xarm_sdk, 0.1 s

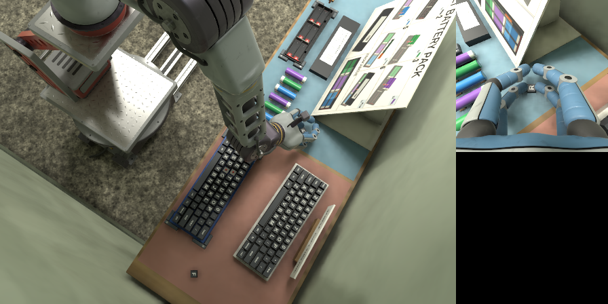R 799 83 28, 40 66 -63, 86 -51 1, 2, tips 18 -10 146, 18 9 147, -18 13 147, -18 -16 147. Camera 771 -305 926, -13 23 -97, 84 54 2
arm.set_servo_cartesian([799.4, 82.8, 27.8, 178.8, -50.6, 60.1])
arm.set_gripper_position(16)
arm.move_thumb(18.4, -9.8, 146.4)
arm.move_index(18.4, 8.6, 146.9)
arm.move_middle(-18.4, 12.7, 147.2)
arm.move_ring(-18.4, -15.5, 147.3)

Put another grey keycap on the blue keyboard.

arm.set_servo_cartesian([799.5, 82.8, 27.6, 178.5, -50.5, 60.3])
arm.set_gripper_position(0)
arm.move_thumb(18.4, -5.8, 146.4)
arm.move_index(18.4, 4.5, 146.9)
arm.move_middle(-18.4, 12.2, 146.8)
arm.move_ring(-18.4, -13.5, 146.3)
